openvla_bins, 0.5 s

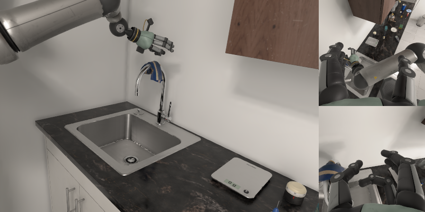R 28 -248 1055, 82 31 48, 48 6 -87, 53, tips 0 -32 145, 23 30 147, 0 39 147, -23 -21 106. L -143 -485 796, 71 70 4, -34 40 -85, 126, tips 0 76 145, 23 -74 147, 0 -74 147, -23 -74 147. Camera 1478, 8 -94 -34

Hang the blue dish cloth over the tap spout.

131 151 80 135 78 130 143 128 118 128 128 140 128 128 132 128 128 180 160 128 128 127 128 128 128 255 128 128 128 128 128 128 128 128 128 128 128 128
